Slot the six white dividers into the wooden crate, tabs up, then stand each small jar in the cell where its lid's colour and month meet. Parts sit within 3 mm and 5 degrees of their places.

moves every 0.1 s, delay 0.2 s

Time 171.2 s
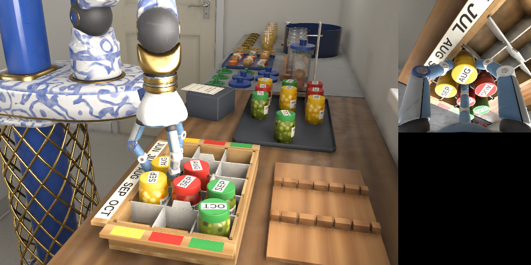C523 R484583417500600500600500497047t500468647i527515647m473516647e471472482

hold
hold
hold
R500498500m499500500
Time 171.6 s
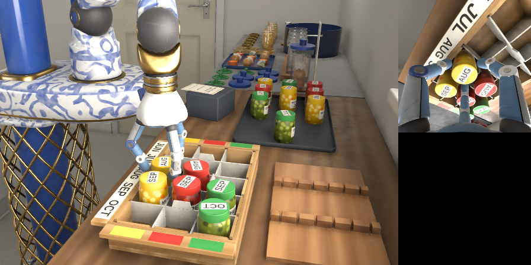C523 R484583417500600500600500497056t500464647i532518647m469518647e471472482

R500489500
R502480502
R509479510
R518483519501501500500
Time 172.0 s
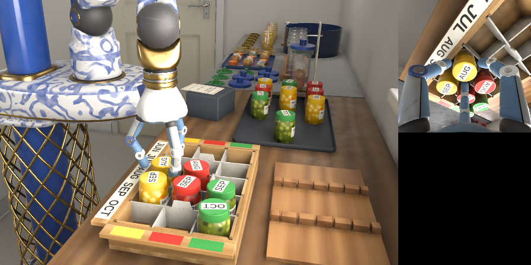C523 R484580417500600499600500497058t500463647i532518647m468519647e471471482

R527489528501502501500
R535494536
R538498540500502500500
R538499540
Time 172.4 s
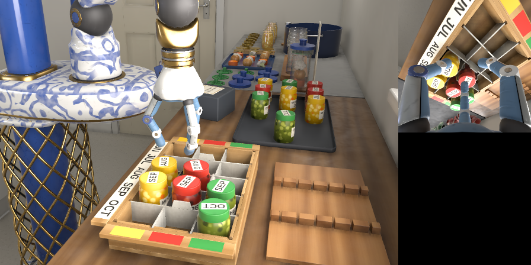C523 R493574427499600500600501496058t500463647i532518647m468519647e472466490

R538500539500502500500e514498525
R539500539e514500525
R539500540501501500500e512501523
R538500540501502500500e511502522
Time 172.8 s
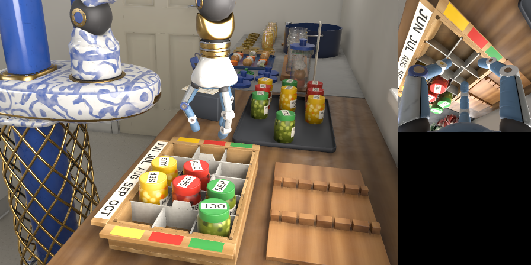C523 R510573444499600499600501493058t500463647i532518647m468519647e477464501

R538500540e512504522
R538500540500502499500
R538500539
R538500539501501500500
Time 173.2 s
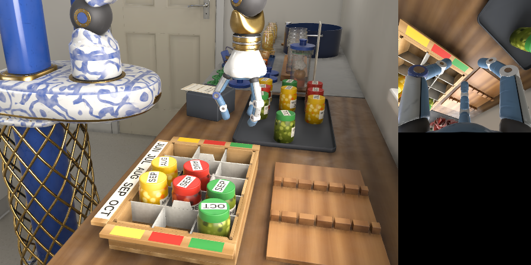C523 R528573461499600499600501490058t500463647i532518647m468519647e483465512

R538500539501502500500
R538500539
R538500539500501499500
R538500540500502499500
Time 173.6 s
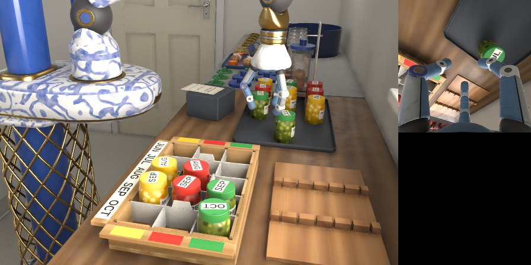C523 R545573479499600500599501487058t500463647i532518647m468519647e488468520

R538500540e516518519
R538500539501502500500e517522518
R539500539
R539500539500501499500
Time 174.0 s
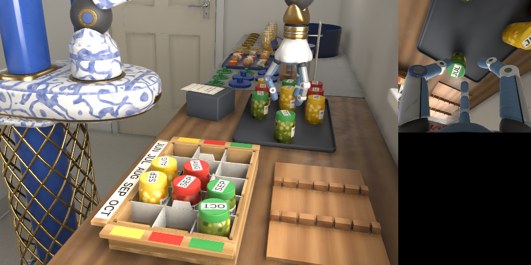C523 R562573496499600499599501485058t500463647i532518647m468519647e495475529

R537500539500502499500
R535501536
R527503527
R518504518
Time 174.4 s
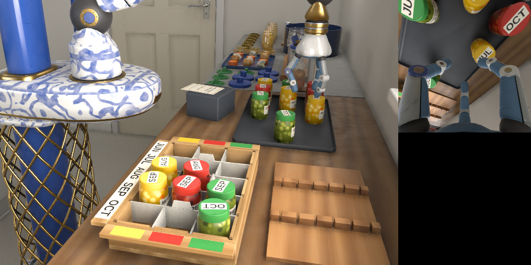C523 R578573513499600499598501482058t500463647i532518647m468519647e502487534

R509501509501501499500
R502500502
hold
hold
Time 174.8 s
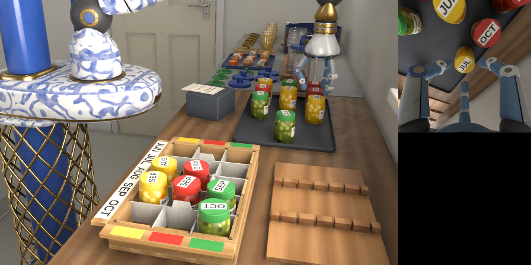C523 R585575520499600500598501481058t500463647i532518647m468519647e507497535

hold
hold
R500500499
hold
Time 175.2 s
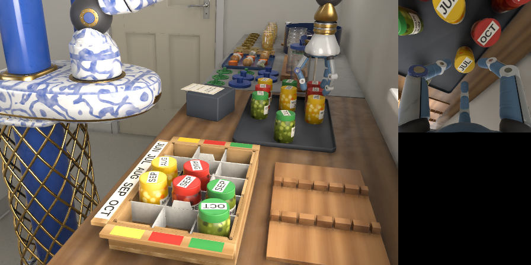C523 R585575520499600500598501481058t500463647i532518647m468519647e507497535

hold
hold
R500509499
R501519499
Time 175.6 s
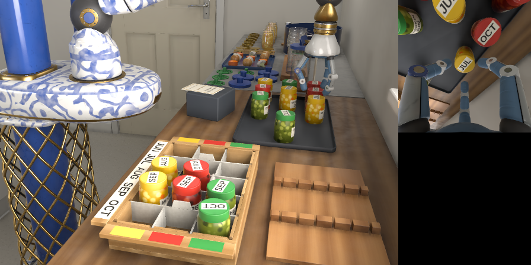C523 R585575519499600500598501481058t500463647i532518647m468519647e507497535

R501523500
R500520500
R499512500
R500504500
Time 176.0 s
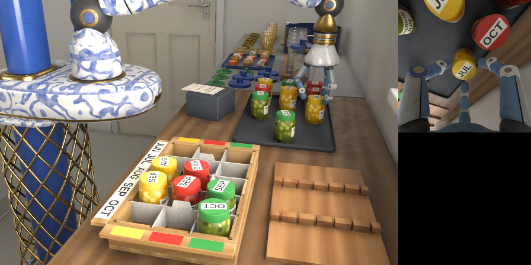C523 R585583519499600500598501481058t500463647i532518647m468519647e508500534

hold
hold
R500499500t500504500i497498500m503498500
Rt500506500i495497500m505497500
